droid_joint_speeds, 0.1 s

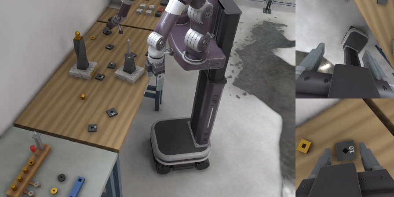R joints 42 67 30 56 12 -16 -8, 501 -599 40, 46 -49 -74, -73 -69 0, 68. L joints 35 5 11 123 0 40 -18, 302 357 323, 1 0 -100, 29 -96 0, 94. Torso joints 854. Base. Camera 496 1361 1224, -11 -70 -71, -99 14 2

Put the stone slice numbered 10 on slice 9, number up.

[0.00, 0.25, -0.14, -0.20, 0.06, 0.09, -0.06, 0.27, -0.01, 0.00, 0.00, 0.00, 0.00, 0.01, 0.01, 0.00, -0.001, 0.000, 0.000, 0.00]
